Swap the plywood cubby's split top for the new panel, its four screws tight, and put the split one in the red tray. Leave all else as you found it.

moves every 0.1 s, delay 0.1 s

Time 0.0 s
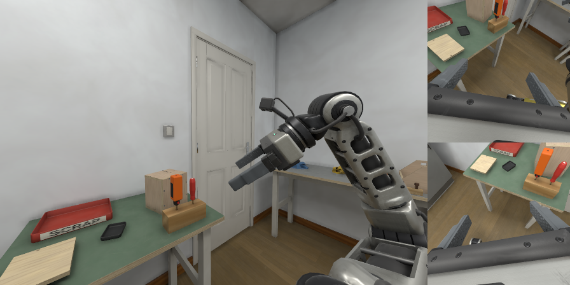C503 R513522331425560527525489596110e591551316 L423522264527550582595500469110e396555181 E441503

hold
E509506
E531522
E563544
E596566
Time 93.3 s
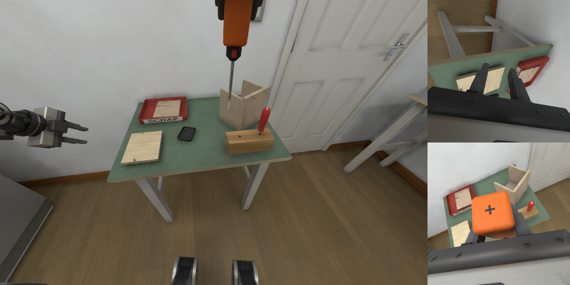C546 R511506335506565576600500492042e577476277 L383590347515582555493445583036e378561246 E503546

L500505498504501500500
L501511496508501500500
L502517491516502500500
L503518486524503501500
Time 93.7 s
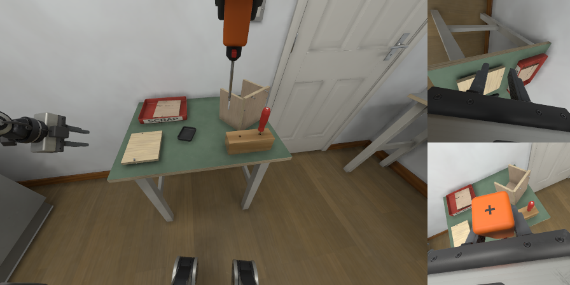C546 R511506335506565576600500492042e577476277 L384593345516576563494438578036e379564242 E503546

L507515478529503502500
L512510472532503502500
L522507470532502503500
L532505472529501503500
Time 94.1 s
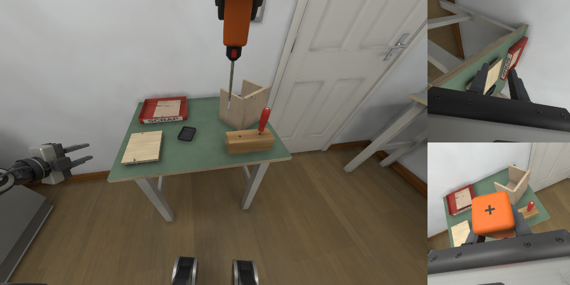C546 R511506335506565576600500492042e578476277 L388600335518542589499410543036e394583220 E503546

L541506478522500503500
L545508484515500502500
L538507491508500501500e543512490
L527506496503501500500e525506495
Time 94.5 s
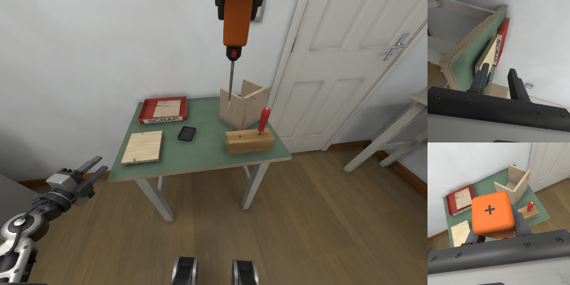C546 R511506335506565576600500492042e577476277 L405603326517515597502401515036e420594206 E503546

L514504498
L505502499
L501500500500500500500
hold
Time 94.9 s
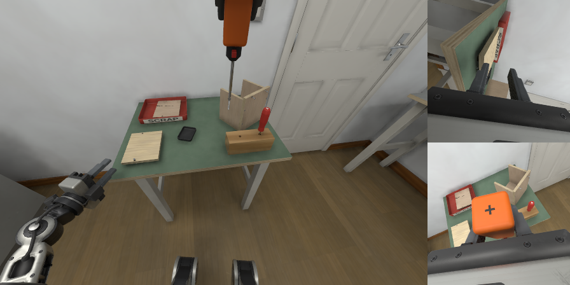C546 R511507335506565576600500492042e577476277 L411604325517514597503401514036e427596204 E503546

hold
L500502502
L500505504
L501510507
L502514511
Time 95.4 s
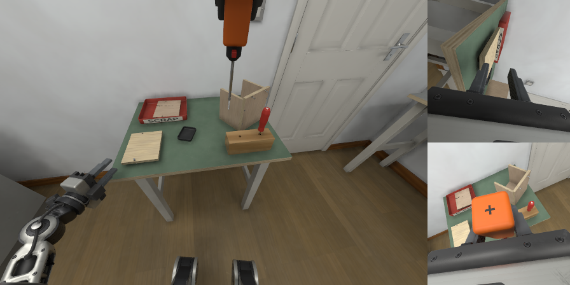C546 R511506335506565576600500492042e577476277 L411605326517514598503401514036e427596205 E503546

L502514513
L502513514
L502509513
L502505512
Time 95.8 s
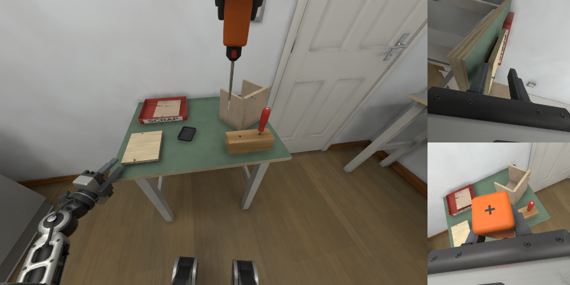C546 R511506335506565576600500492042e578476277 L412611331517514598503401513036e429599211 E503546

L502502511
L502501509
L501501507
L501501505500500500486
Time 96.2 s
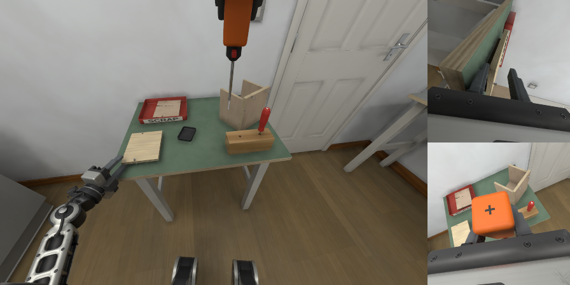C546 R511506335506565576600500492042e577476277 L413612336517514598503401514036e428600215 E503546

L501502502503500499500
L500502500507500498473
L499503499508500498500
L500504498508500499500
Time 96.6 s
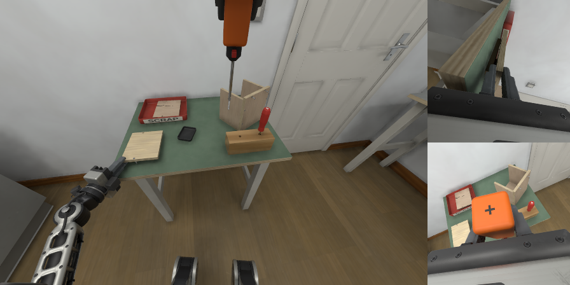C546 R511506335506565576600500492042e578476277 L413613337518508598501400508012e431602217 E503546

L500502499506499500500
hold
hold
hold
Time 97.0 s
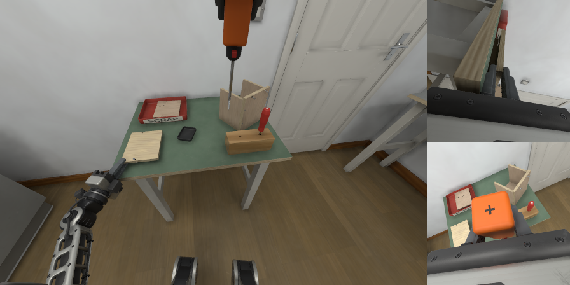C546 R511506335506565576600500492042e577476277 L413615337517501599500400501011e437603220 E503546

hold
L500498500
hold
hold
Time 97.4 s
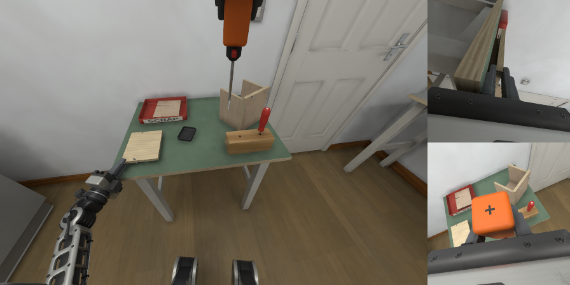C546 R511506335506565576600500492042e577476277 L413614337517501599501400501011e437603220 E503546

L500493500
L500486500501500499500
L501476500
L501468500501501500500
